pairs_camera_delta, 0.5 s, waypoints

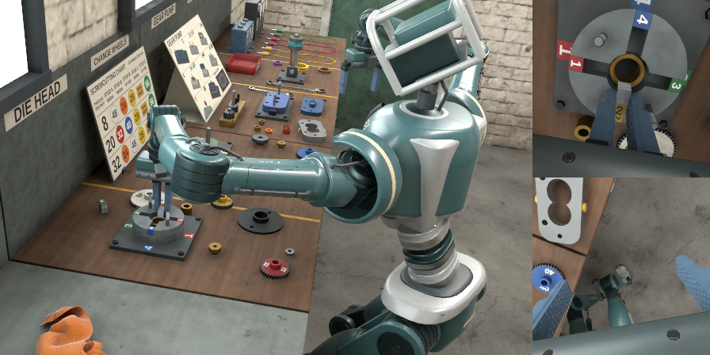R 284 -274 1822, -9 88 46, 88 -14 45, 110. L -234 63 1333, -10 88 46, -98 -16 9, 12. Base. Camera 760, 9 -88 -47

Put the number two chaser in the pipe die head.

R: position x=+0 y=+0 z=+0 | L: position x=+0 y=+2 z=+1 rotation rx=+0.1 ry=+0.0 rz=+0.0 grip=+13 | base forward=+0 left=+0 turn_left=+0.0
